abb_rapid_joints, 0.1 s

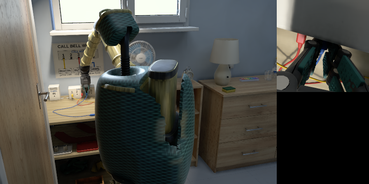R joints 144 30 -30 92 -4 -42 24, 634 -719 53, 0 -1 -100, -88 -47 0, 13. Torso joints 488. Base. Camera -284 1026 707, 24 -92 -32, -97 -25 -1
MoveAbsJ [143.5,29.6,-30.3,91.8,-3.8,-42.2,23.7], vmax, fine, tool0;
g_MoveTo 12.8;
Set_torso [487.8];
Set_base [0.0,0.0,0.0];

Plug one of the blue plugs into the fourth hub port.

MoveAbsJ [143.6,29.5,-30.3,91.9,-3.8,-42.2,23.7], vmax, fine, tool0;
g_MoveTo 27.0;
